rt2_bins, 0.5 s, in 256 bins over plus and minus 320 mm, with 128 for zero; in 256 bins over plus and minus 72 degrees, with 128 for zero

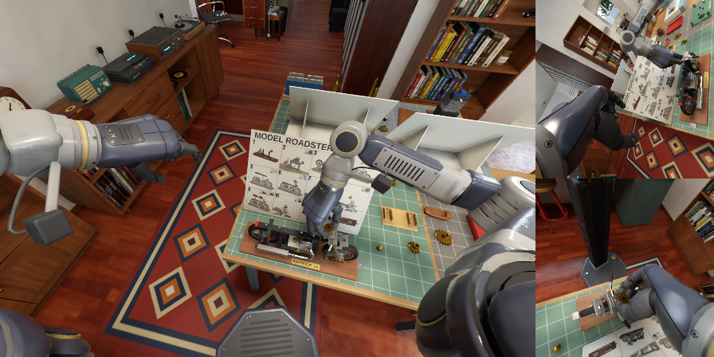R 312 -178 203, -13 -38 -92, -46 84 -28, 14, tips 16 31 124, 23 59 126, 6 62 125, -10 43 56, -22 42 51. L 364 142 410, 36 -8 -93, -38 90 -23, 38, tips 15 -11 124, 15 -83 125, 6 -44 74, -10 -40 66, -22 -39 59. Base. Head -5 52. Camera 96 5 704, 61 -6 -79, -9 -100 1

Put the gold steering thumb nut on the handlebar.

0 127 127 126 128 129 127 254 128 128 128 128 128 128 128 128 128 128 128 128 128 128 128 128 128 128 128 128 128 154 128 128 128 128 128 128 128 128 128 128 128 128 128 128 128 128 128 128 128 128
